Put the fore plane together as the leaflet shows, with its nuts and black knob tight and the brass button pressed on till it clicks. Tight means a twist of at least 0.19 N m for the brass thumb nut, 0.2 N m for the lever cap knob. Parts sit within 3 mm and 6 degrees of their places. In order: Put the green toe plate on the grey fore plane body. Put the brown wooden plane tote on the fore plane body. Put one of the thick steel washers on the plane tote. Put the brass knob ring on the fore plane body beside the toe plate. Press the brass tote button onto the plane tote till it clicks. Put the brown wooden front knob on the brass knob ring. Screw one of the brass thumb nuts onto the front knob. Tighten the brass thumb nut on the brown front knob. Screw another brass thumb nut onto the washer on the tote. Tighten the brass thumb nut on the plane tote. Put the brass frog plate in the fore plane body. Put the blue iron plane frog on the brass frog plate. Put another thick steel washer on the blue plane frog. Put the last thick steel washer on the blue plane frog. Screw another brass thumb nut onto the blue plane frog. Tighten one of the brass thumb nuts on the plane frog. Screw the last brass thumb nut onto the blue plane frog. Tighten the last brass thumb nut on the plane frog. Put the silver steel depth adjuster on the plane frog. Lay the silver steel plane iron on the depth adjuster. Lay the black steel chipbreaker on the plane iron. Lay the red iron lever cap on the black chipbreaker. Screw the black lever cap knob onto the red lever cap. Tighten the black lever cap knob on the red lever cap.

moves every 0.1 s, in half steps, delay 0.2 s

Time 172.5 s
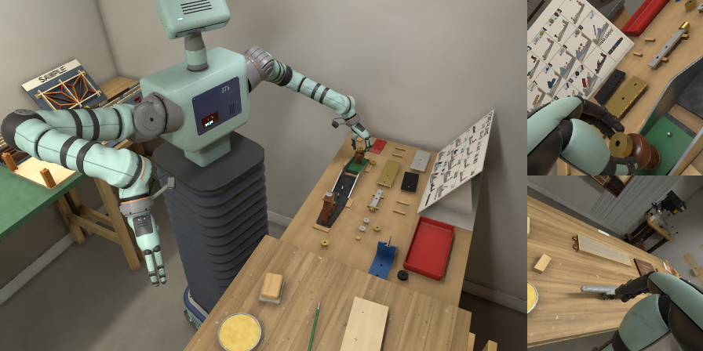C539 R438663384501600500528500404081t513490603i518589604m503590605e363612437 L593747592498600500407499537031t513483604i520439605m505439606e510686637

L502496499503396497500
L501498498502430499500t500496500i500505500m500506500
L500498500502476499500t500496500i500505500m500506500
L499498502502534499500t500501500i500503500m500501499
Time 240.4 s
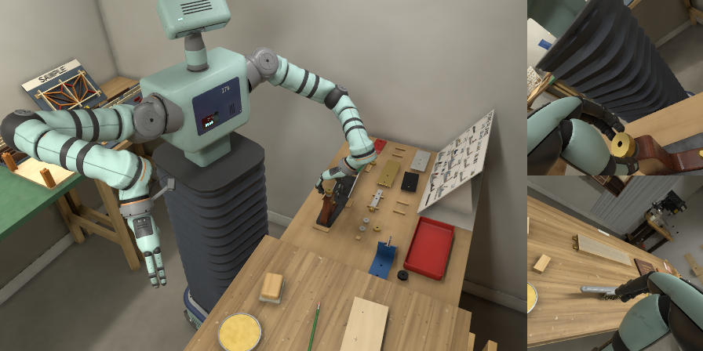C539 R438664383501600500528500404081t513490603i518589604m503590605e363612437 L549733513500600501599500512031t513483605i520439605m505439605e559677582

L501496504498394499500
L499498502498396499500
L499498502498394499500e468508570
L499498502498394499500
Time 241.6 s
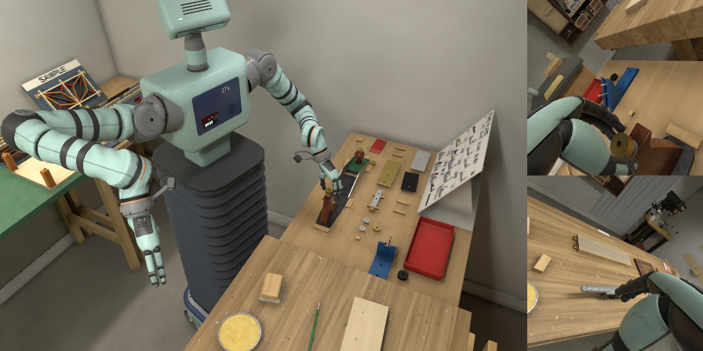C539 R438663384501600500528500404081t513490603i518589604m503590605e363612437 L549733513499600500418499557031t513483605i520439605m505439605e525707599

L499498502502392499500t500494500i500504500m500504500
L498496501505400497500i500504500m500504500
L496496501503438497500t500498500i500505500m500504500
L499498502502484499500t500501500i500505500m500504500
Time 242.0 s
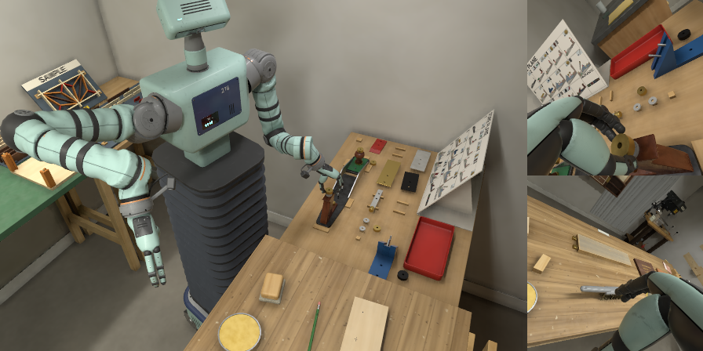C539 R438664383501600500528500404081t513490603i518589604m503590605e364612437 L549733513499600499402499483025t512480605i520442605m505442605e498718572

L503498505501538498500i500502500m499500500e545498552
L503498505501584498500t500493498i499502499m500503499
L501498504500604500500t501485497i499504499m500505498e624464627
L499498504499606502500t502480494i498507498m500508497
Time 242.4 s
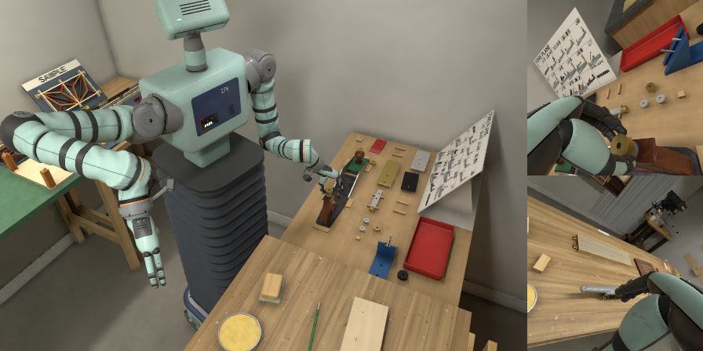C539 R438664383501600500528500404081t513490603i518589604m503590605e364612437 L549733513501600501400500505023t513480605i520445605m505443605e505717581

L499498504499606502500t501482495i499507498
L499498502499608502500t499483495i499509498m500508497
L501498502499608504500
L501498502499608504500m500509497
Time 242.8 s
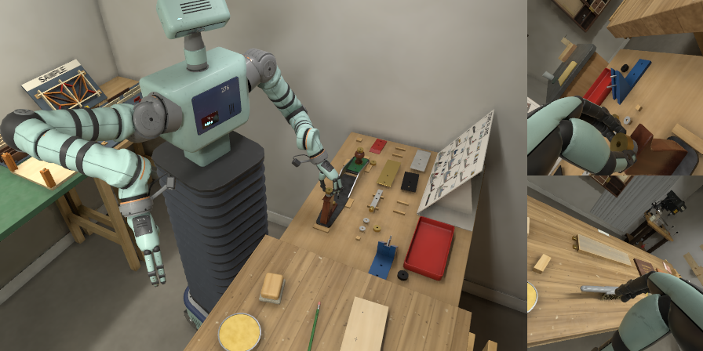C539 R438664383501600500528500404081t513490603i518589604m503590605e363612437 L548733513501600501443500582018t515476604i520446605m505444605e532701604

L501498502499608504500i499507498
L503496503499608502500e572416489
L504496501499606502500
L504496501499606502500
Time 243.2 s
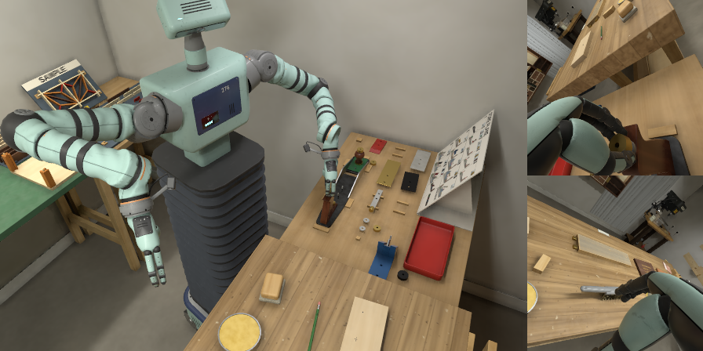C539 R438664383501600500528500404081t513490603i518589604m503590605e363612437 L548733513501600501522498598017t514475604i521447605m505444605e550680608

L504496501499606504500e528492437
L502496499499608504500
L501496498499608502500t498485495
L501496498500608500500
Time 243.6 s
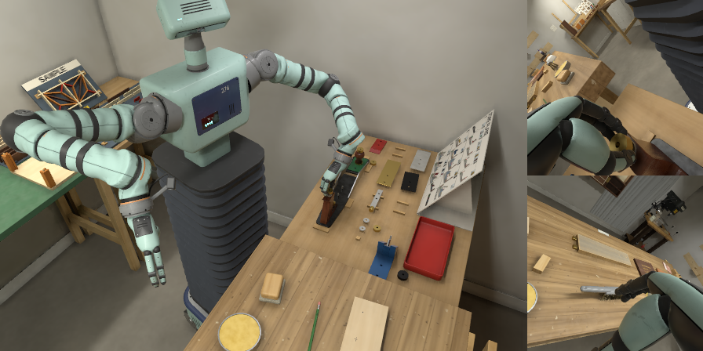C539 R438663383501600500528500404081t513490603i518589604m503590605e363612437 L549733513500600500586500552017t515475604i521446605m505444605e557676595

L499496498500608500500
L499496498500600500500t498488496i499505498m500507497
L498496499500560500500t499496499i500502499m500502499
L498496499500512500500t500501500i500499500m500499500
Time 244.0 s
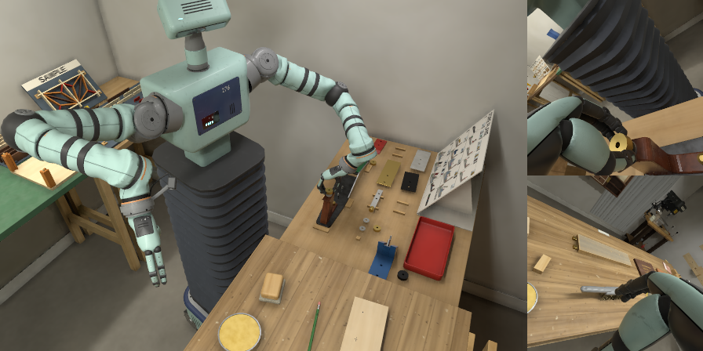C539 R438664383500600500528500404081t513490603i518589604m503590605e364612437 L549733513500600500598500481018t515476604i521446605m505444605e561674577

L496496499500458500500t500501500i500499500m500499500
L498498501500416500500t499502500i500498500m500498500
L499498502500398500500t500501500i500498500m500498500
L499498504500396500500t500504500i499495500m500496500
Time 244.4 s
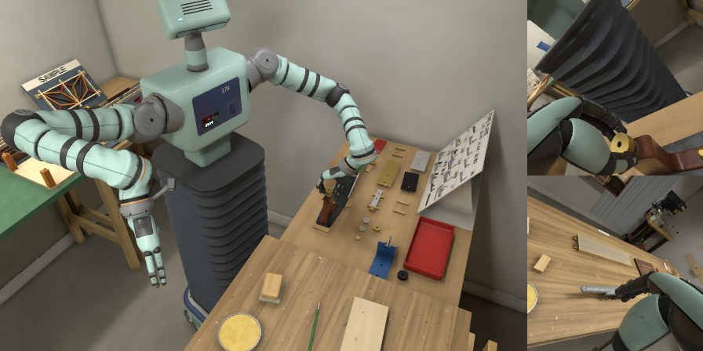C539 R438664383501600500528500404081t513490603i518589604m503590605e363612437 L549733513500600501598500521023t514479605i521444605m505442605e560675582

L499498504498394499500t500504500
L499498502498394499500t499504500
L498498501498394499500t499502500e473504567
L498498501498394499500t499500500
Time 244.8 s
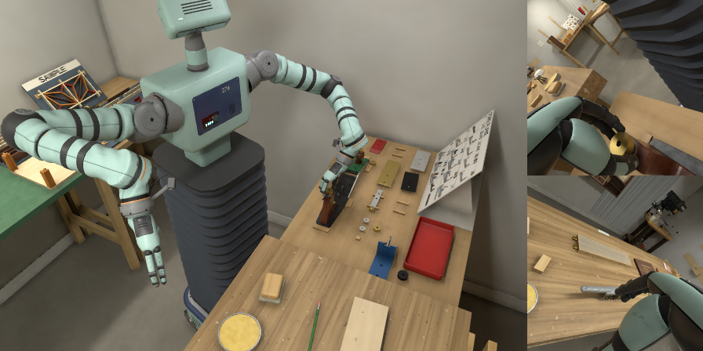C539 R438663383501600500528500404081t513490603i518589604m503590605e363612437 L549733513500600501561499579031t514482605i520439605m505439605e556675600

L498496501498396499500e459536542
L496496499498396499500
L498498499499394498500
L500496500497392497500e419600483
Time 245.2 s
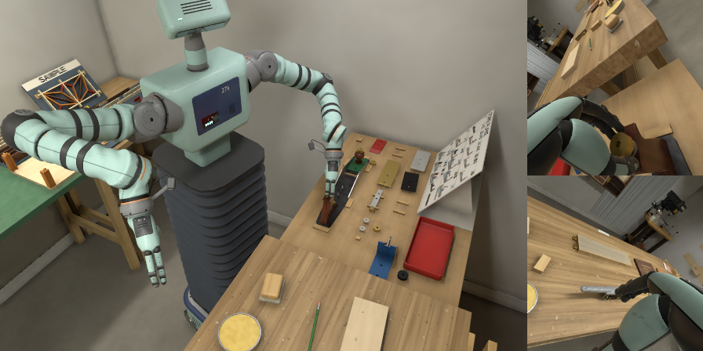C539 R438664383501600500528500404081t513490603i518589604m503590605e363612437 L549733513499600502486498599031t513482605i520439605m505439605e548682608

L502496501499392498500
L501496502501392496500
L500496500501392496500
L498498499501394496500t500497500i500503500m500503500
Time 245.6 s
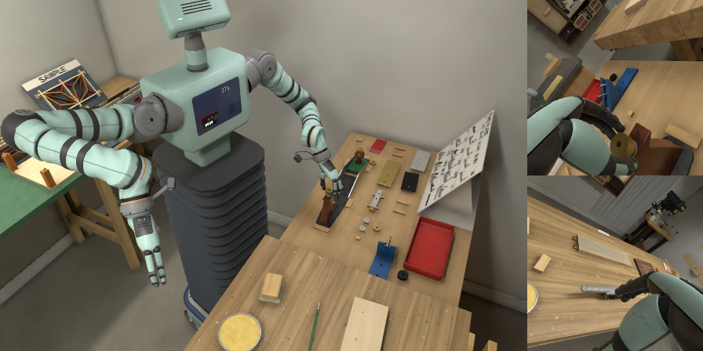C539 R438663383501600500528500404081t513490603i518589604m503590605e363612437 L549733513499600499413499549031t513482605i520439605m505439605e529704600

L499498502503394497500t500495500i500505500m500505500
L498498501504400499500t500495500i500505500
L495498503504436499500t500499500i500505500m500505500
L497498503503482497500t500501500i500505500m500505500
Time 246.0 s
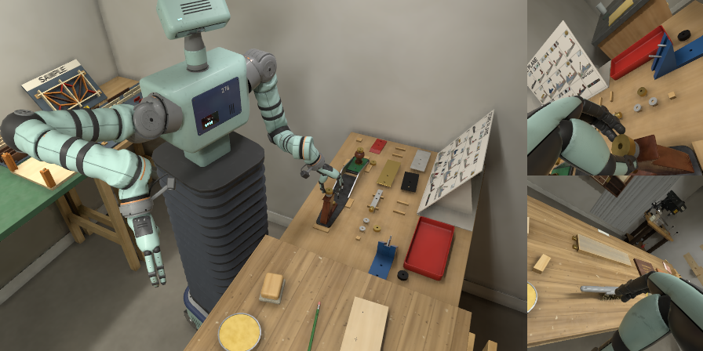C539 R438664383501600500528500404081t513490603i518589604m503590605e363612437 L549733513498600499403498477023t513479605i520443605m505443605e501717574

L501498502501540498500t500497499i500502499m500501499e551496554
L501498502500586500500t501489497i499504498m500504498
L501498504500604500500t501483495i499506498m500506497e632452623
L499498504500606500500t501482495i499507498m500508497
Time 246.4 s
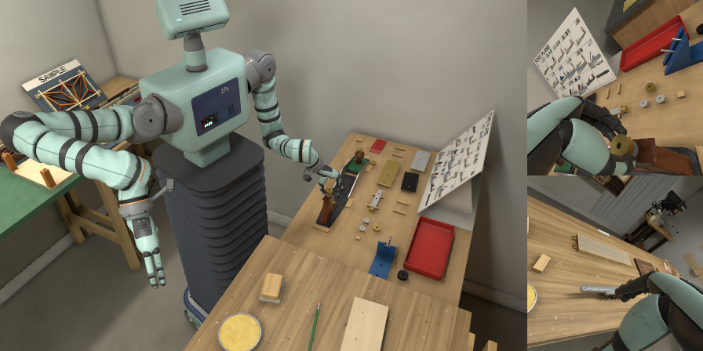C539 R438664383501600500528500404081t513490603i518589604m503590605e364612437 L549733513500600500400500505021t513479604i520445605m505444605e509716582

L499498502499608502500
L499498502499608502500i498509498
L499498502499608502500i498508498
L499498502501608502500
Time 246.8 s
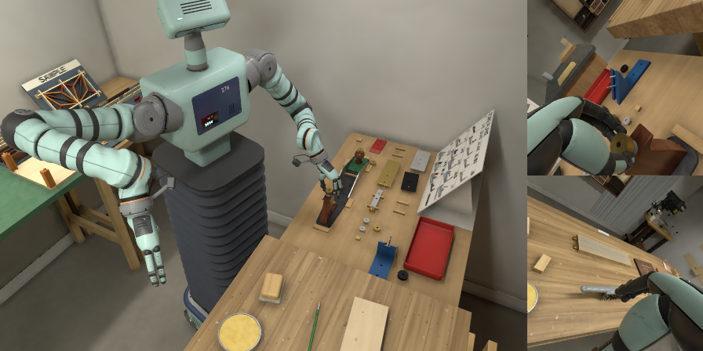C539 R438663384501600500528500404081t513490603i518589604m503590605e363612437 L549733513501600501435500576019t513477604i520445605m506445605e536697605

L499498502501608502500
L501498502499606504500
L501496502497604503500e549442468
L501496502499606502500
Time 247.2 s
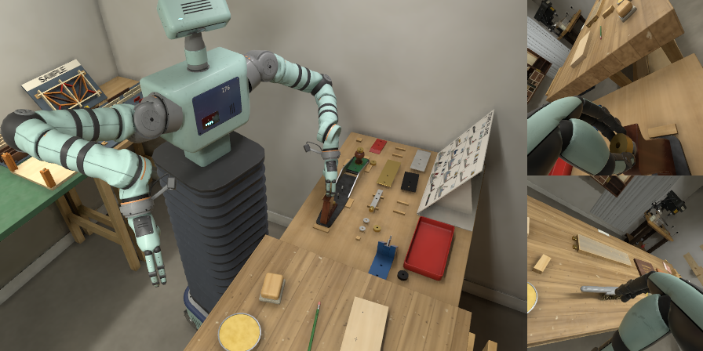C539 R438664383500600500528500404081t513490603i518589604m503590605e363612437 L549733513500600501521499598019t513476604i520445605m506444605e553675607

L502498501499608502500
L500496500499608502500
L500496500499608502500
L500498500499608502500
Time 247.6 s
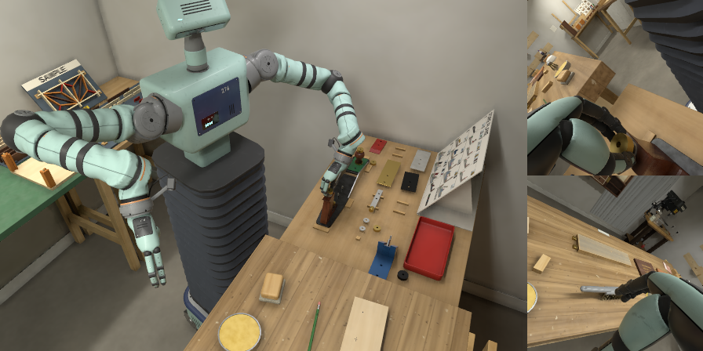C539 R438664383501600500528500404081t513490603i518589604m503590605e363612437 L549733513500600500579499561019t513476604i520445605m506444605e560672595

L498496499500608500500
L498496499500602500500
L498496499500564500500
hold
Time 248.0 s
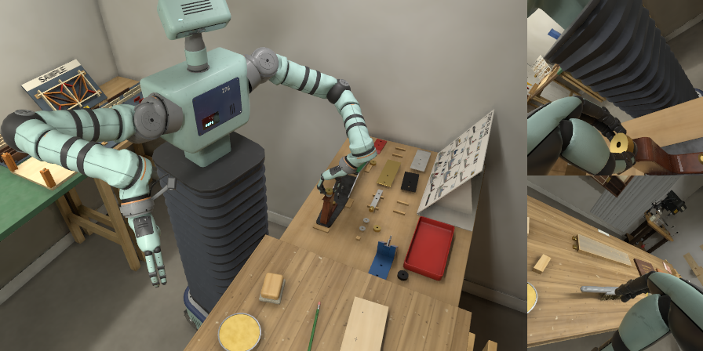C539 R438664383500600500528500404081t513490603i518589604m503590605e363612437 L549733513499600500599501486019t513477604i520445605m506444605e562672576

L499496502501506498500
Lt499484495
L499496502500500500500
Lt499488497i499507498m500506498
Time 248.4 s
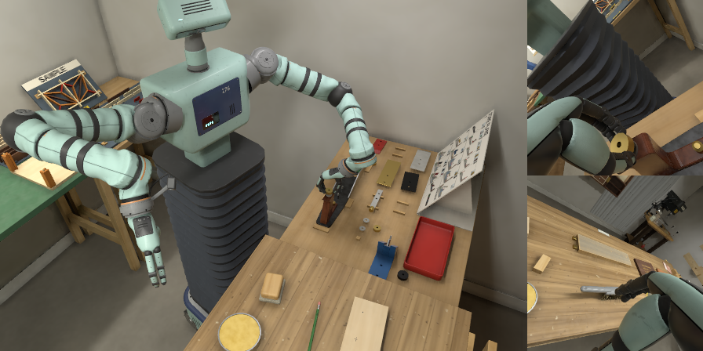C539 R438663383501600500528500404081t513490603i518589604m503590605e363612437 L549733513500600500597500476019t513477604i520445605m506445605e563672573

L498498501500498500500t500496499i500502499m500502499
L498498501500490500500t501501500i500499500m500499500
L499498502500454500500t501501500i500498500
L499498502500414500500t500501500i500498500m500498500
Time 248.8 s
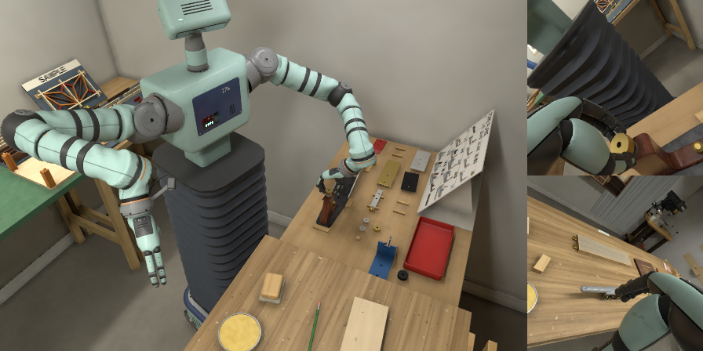C539 R438663383501600500528500404081t513490603i518589604m503590605e363612437 L549733513500600501598500479021t513478604i520444605m506444605e563672574

L499498504498398499500t500502500i500497500m500497500
L499498504498394499500t500503500i500496500m500496500
L501498504498394499500
L501498504498394499500
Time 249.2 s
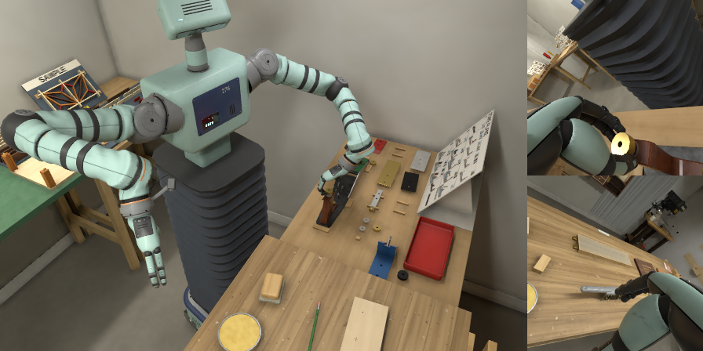C539 R438663383501600500528500404081t513490603i518589604m503590605e363612437 L549733513500600501587499549027t513480604i520441605m506441605e560672591

L499498502498394499500e477496566
L498498501498394499500
L496496501498396499500
L496498501498396499500e448568529
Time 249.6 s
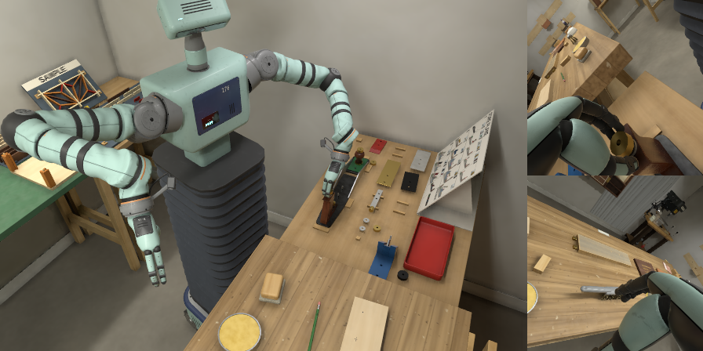C539 R438663383501600500528500404081t513490603i518589604m503590605e363612437 L549734513500600502516498599030t513482604i520439605m506439605e556672605

L498496499498394499500
L501496502497392497500
L501496502499390496500
L500496500501392496500
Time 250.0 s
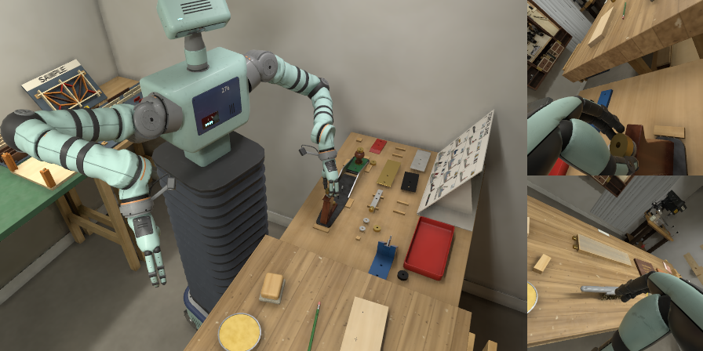C539 R438663383501600500528500404081t513490603i518589604m503590605e363612437 L549733513498600501448499586030t513482604i520439605m506439605e543688607

L500498500501394496500
L500498500501392496500t499496500i500502500m500502500
L498498501501392496500t499494500i500505500m500504500
L495498503502400499500m500504500
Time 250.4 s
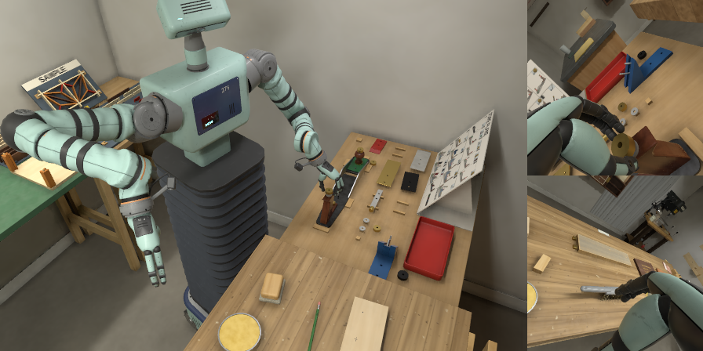C539 R438664383500600500528500404081t513490603i518589604m503590605e363612437 L549733513499600499401499511029t513481605i520440605m506440605e520711590

L495498503502438499500t501500500i500505500m500504500
L499498502503482497500i500505500m500504500
L503498503503538497500t501497499i499502499m500502499e553492548
L503498505501584498500t501489497i499504498m499504498
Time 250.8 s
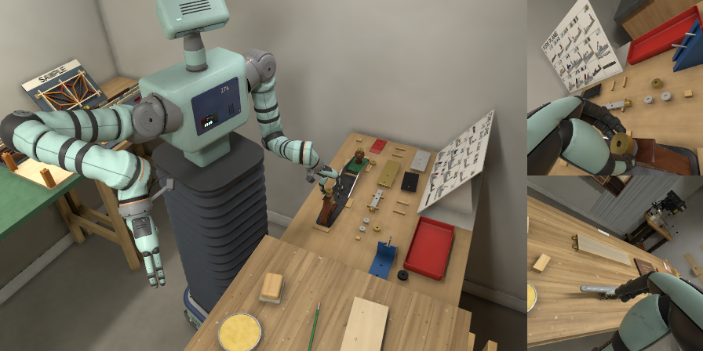C539 R438664383501600500528500404081t513490603i518589604m503590605e364612437 L549733513500600500403500475023t513479605i520444606m506443605e502717572

L500498506500604500500t501482495i499505498m499506497
L498498506499608502500t500481495i499506499m499507498e643410613
L501498504501608502500t499483495i499506499m500506498
L501498504501608502500i499507498
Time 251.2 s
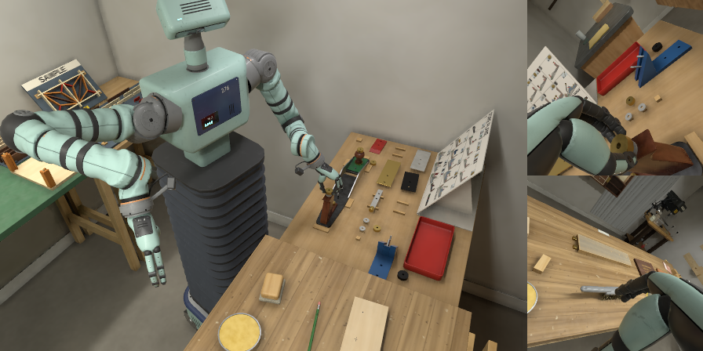C539 R438663384501600500528500404081t513490603i518589604m503590605e363612437 L549733513501600500410501544019t515476604i520446605m505445604e529705596

L501498502499608504500
L501498502499608504500t498486496
L503498505499608502500t499485495
L503498503499606502500
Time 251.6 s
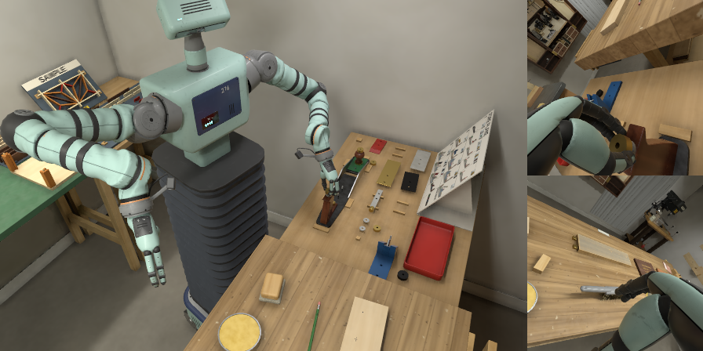C539 R438663383501600500528500404081t513490603i518589604m503590605e363612437 L548733513500600501482499598018t513476604i520446605m505444604e549681608

L506498502499604502500
L506498502499606502500e531474450
L504498499499606502500
L502496499499608504500
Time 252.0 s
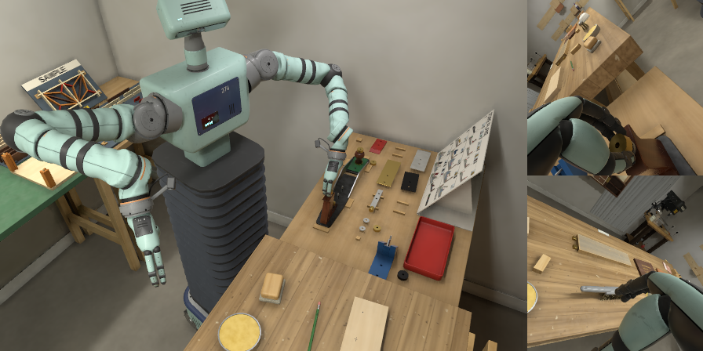C539 R438664383501600500528500404081t513490603i518589604m503590605e363612437 L549733513501600501558498582018t514475604i520446605m505444604e559667601

L502496499499608502500
L501498498499608502500
L499496498500608500500
L499496498500602500500t499489497i499505498m500506498
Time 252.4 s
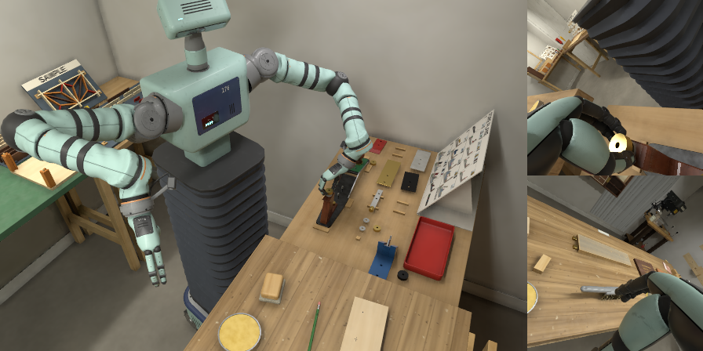C539 R438663383500600500528500404081t513490603i518589604m503590605e363612437 L549733514500600500599500514018t514476604i520446605m505444605e563670585

L497498497500562500500t500496499i500502499m500502499
L496496499501512498500t500501500i500499500m500499500
L496498499501458498500t499501500i500499500m500498500
L498498499500416500500t499501500i500498500m500498500
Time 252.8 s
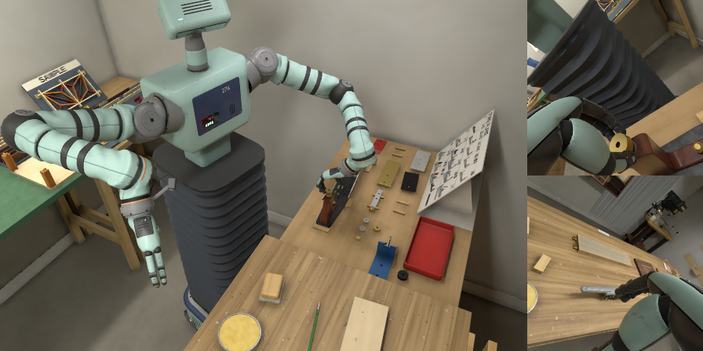C539 R438664383500600500528500404081t513490603i518589604m503590605e363612437 L549733513500600500599500484021t515478604i520445605m505443604e563669574

L499498502500398500500t499501500i500497500m500497500
L499498504500394500500t500502499i500497500
L499498504498394499500
L499498502498394499500i500499500
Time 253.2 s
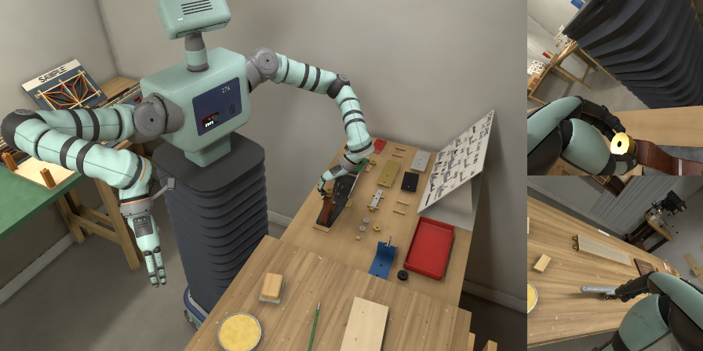C539 R438663383501600500528500404081t513490603i518589604m503590605e363612437 L549734513500600501587499549026t513480604i520442605m505441605e562669590

L499498502498394499500t500502500
L498498501498396499500t499502501i500499501m500499501
L496496501498396499500e467534543
L496496501498396499500
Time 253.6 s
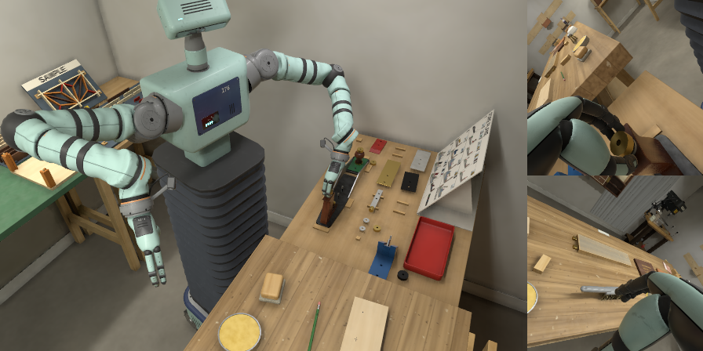C539 R438663383501600500528500404081t513490603i518589604m503590605e363612437 L549734513500600502525498597029t513481604i520441605m505440605e558667604

L500496500497394497500i500499500
L502496501497392497500
L500496500499392498500
L500496500501392496500
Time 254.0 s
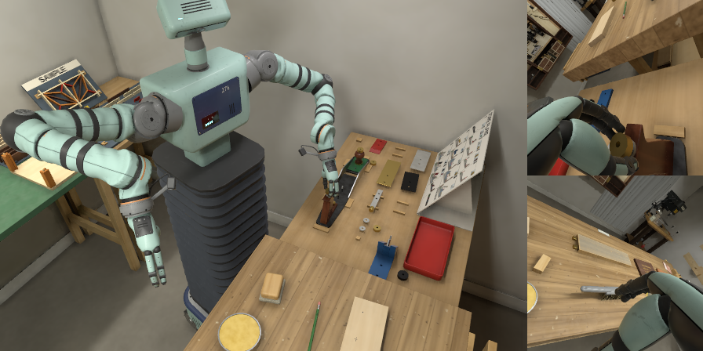C539 R438663383501600500528500404081t513490603i518589604m503590605e363612437 L549734513498600500448499585031t513482604i520439605m505439605e547684607

L502498501501392496500
L500496500501394496500t500497500i500503500m500503500
L499496502503394497500t500495500i500505500m500505500
L498498501503400497500t500495500i500505500m500506500
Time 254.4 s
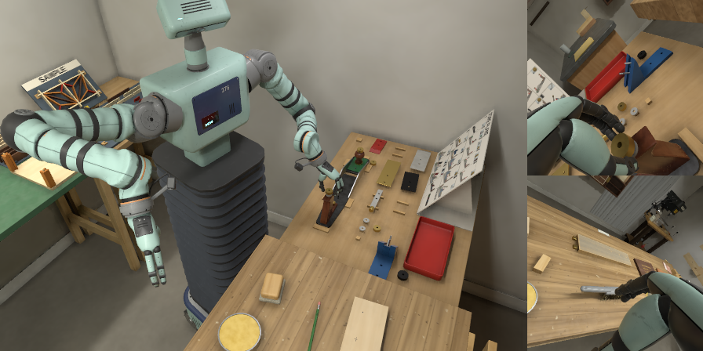C539 R438664383500600500528500404081t513490603i518589604m503590605e363612437 L549733513498600498401499511029t513481604i520440605m505440606e526708591

L495500503505436497500t500500499i500506500m500506500
L497498503505482497500t500501500i500506500m500506500
L501498502501538496500t500497500i499502500m500503499
L501498502501584498500t501490498i499504498m500506497e626458604
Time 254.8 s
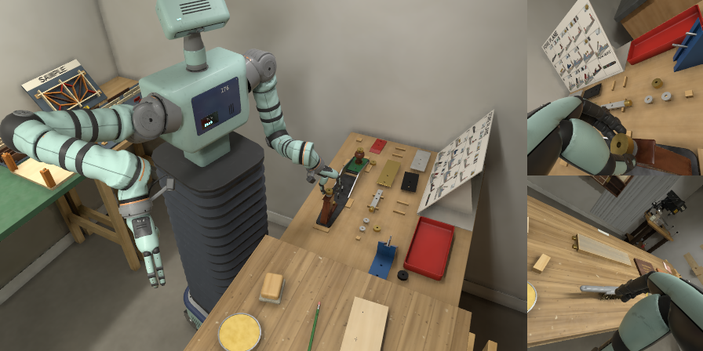C539 R438664383501600500528500404081t513490603i518589604m503590605e364612437 L549733513499600500403499474023t513480604i521444606m505443607e506716574

L498498506500604500500t502483496i499506498m500508496
L498498506501608502500t501482494i499506497m500508496
L499498504501608502500t499483495i499507498m499509497
L501498504501608502500t497484495
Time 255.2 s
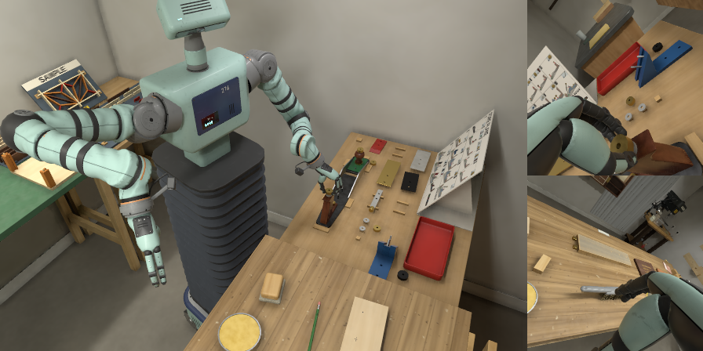C539 R438663384501600500528500404081t513490603i518589604m503590605e363612437 L549733513501600500410501544018t516476604i520447605m506445605e534702597

L501498504499608502500
L501498504499608502500i499508498
L501498504499606502500
L503498505499604504500
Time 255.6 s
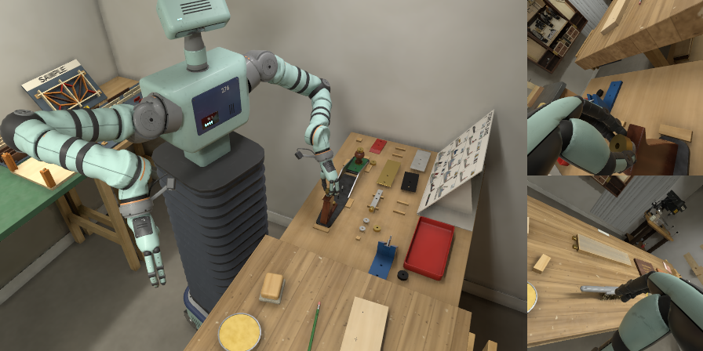C539 R438664383501600500528500404081t513490603i518589604m503590605e363612437 L548734513501600501471499596017t514476604i520447605m504445605e552677607

L505498504499600502500
L508498502500600500500e528472454
L506496500499604502500
L502496499499608502500
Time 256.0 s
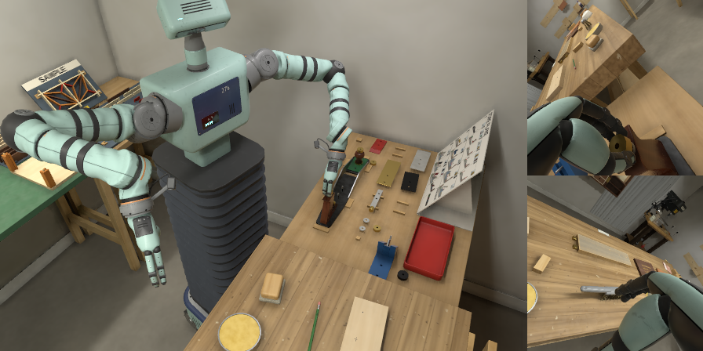C539 R438664383501600500528500404081t513490603i518589604m503590605e363612437 L548734513501600501546499589017t514476604i521447605m504445606e561663600

L502498499499608502500
L502498499499608502500
L501496498500608500500
L499496498502606501500
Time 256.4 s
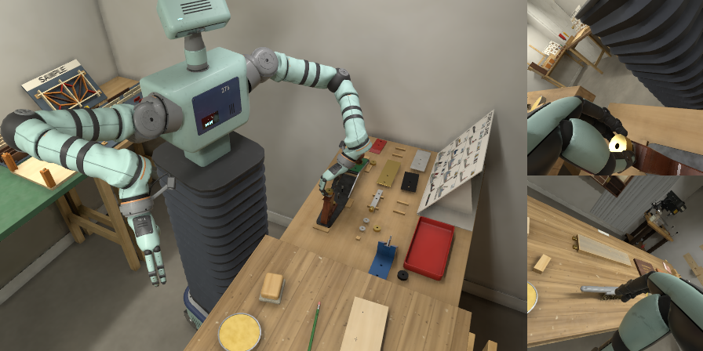C539 R438663384500600500528500404081t513490603i518589604m503590605e363612437 L549734514500600499598500518017t514476604i520447605m504445606e564667585

L499496498502572501500t497485495
L497496497501530498500
hold
hold
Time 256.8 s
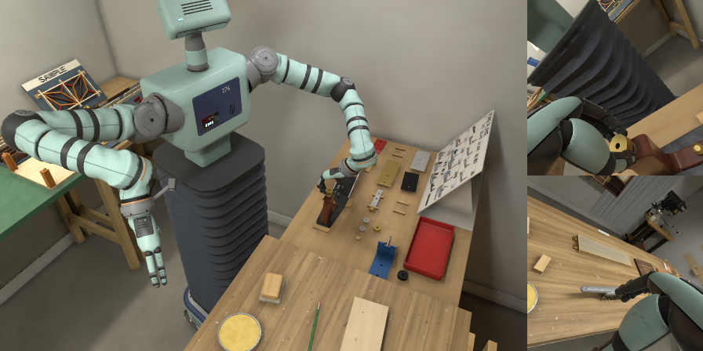C539 R438664383500600500528500404081t513490603i518589604m503590605e364612437 L549734513500600500597500476017t514476604i521447605m504445606e564667573

L497496497500498500500t497486496i498506498m500508497
L497498497500490500500t499494499i499502499m500503499
L497498497500454500500t501500500i500499500m500499500
L497498497500416500500t501501500
